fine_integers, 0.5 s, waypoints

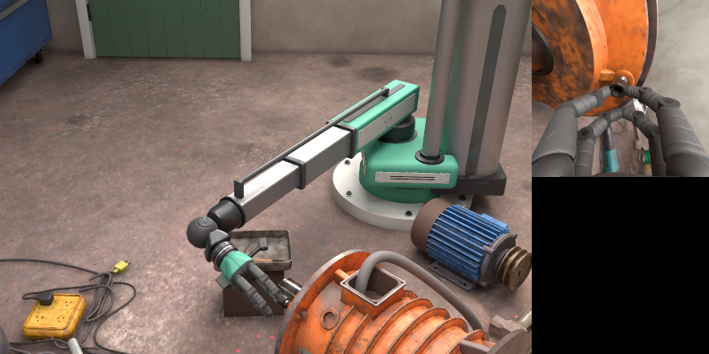R 399 912 276, -70 66 -27, 12 48 87, 16, tips 19 -18 146, 18 13 145, -18 7 144, -18 -3 143. Camera 349 1907 1184, 6 -86 -51, -100 -6 -1
39913,91214,27632,3742,-20214,-12672,1563,1866,-1832,14598,1842,1332,14480,-1842,656,14400,-1842,-315,14330

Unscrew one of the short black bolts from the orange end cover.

39298,91165,29569,14869,-17837,-18748,77,1816,500,13548,1842,-1851,12796,-1842,-2117,12708,-1842,2283,12703
